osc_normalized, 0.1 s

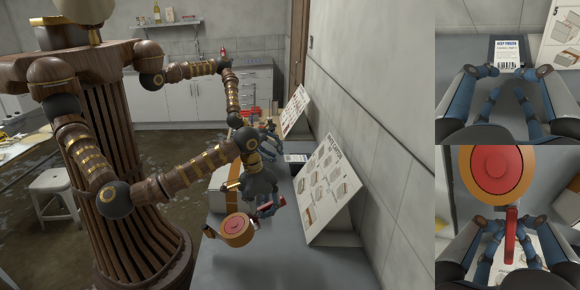R 797 -75 919, 16 10 -98, 4 99 11, 14, tips 0 -15 176, 25 9 176, 15 19 173, -10 -5 173. L 664 445 864, 69 27 -67, 70 -49 52, 52, tips 0 34 179, 37 0 179, 0 -37 179, -34 0 179. Base. Camera 1067 -782 1544, -47 77 -43, 87 49 -7

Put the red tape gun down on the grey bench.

[-0.003, -0.001, -0.079, 0.006, 0.009, -0.056, 1.00, 0.006, -0.003, 0.002, 0.000, 0.000, 0.000, 0.000, 0.000, 0.000, 0.000, 0.000, 0.000, 0.000, 0.000, 0.000, 0.000, 0.000, 0.000, 0.49, 0.000, 0.019, 0.006, 0.011, 0.000, 0.006, 0.000, 0.008, 0.006, -0.025, 0.000, 0.006, 0.000, 0.000, 0.000]
